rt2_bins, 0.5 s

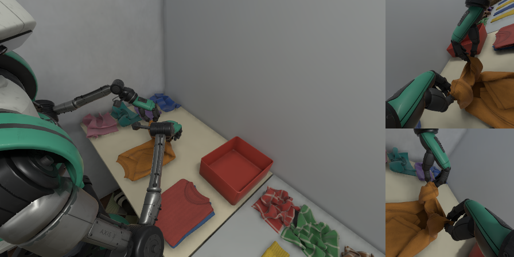R 471 -1 137, 16 11 -98, 76 62 19, 0, tips 16 42 123, 21 58 125, 4 57 125, -13 52 122, -27 54 109. L 472 146 142, 13 -11 -98, -75 64 -17, 0, tips 16 -45 122, 20 -60 125, 4 -57 124, -13 -55 122, -27 -57 109. Base. Camera 110 -499 707, 55 54 -63, 74 -67 8

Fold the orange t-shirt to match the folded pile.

0 98 128 115 140 115 127 255 128 128 128 128 128 128 128 128 128 128 128 128 128 128 128 96 128 115 117 115 127 255 128 127 128 128 130 127 128 129 128 128 129 128 128 129 128 128 128 128
